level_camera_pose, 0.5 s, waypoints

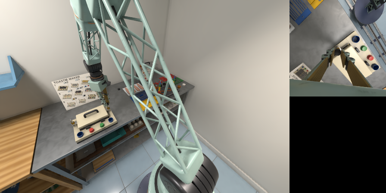R -337 586 613, 0 100 0, -21 0 -98, 28. Base. Camera 743, 0 64 76, 100 0 0
R416647403500600500479500402028 B500500500

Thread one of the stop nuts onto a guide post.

R416647403500600500441500419043
